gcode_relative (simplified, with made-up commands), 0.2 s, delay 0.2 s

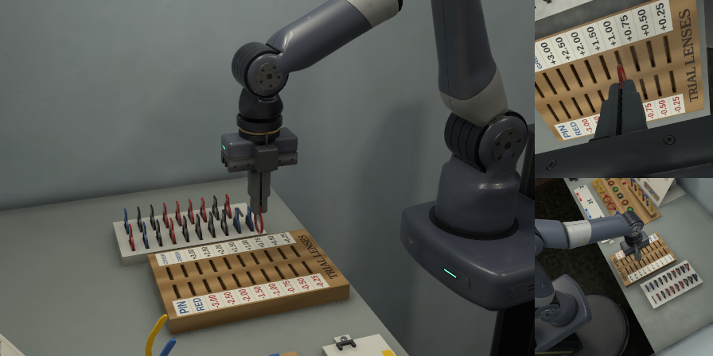R 494 -21 129, 1 -1 -100, -100 9 -1, 2. Camera 872 857 609, -37 -83 -41, -91 41 0

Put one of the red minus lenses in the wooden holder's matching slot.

G91 G1 X2.8 Y12.3 Z-19.6 A0.0 B0.0 C0.0 S0.0
